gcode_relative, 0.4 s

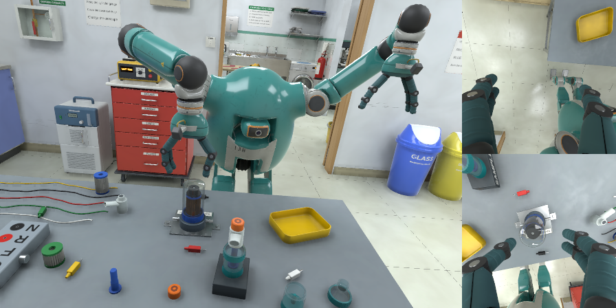R 553 -207 176, 0 0 -100, -22 -98 0, 74, tips 0 -46 145, 12 45 147, -12 45 147. L 376 357 337, 0 0 -100, 0 -100 0, 126, tips 0 75 145, 12 -74 147, -12 -74 147. Base. Camera 1200 -143 500, -92 5 -39, 2 100 8

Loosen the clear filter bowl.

T1 G91 G1 X0.0 Y3.4 Z-4.4 A0.0 B0.0 C-3.1 S73.4
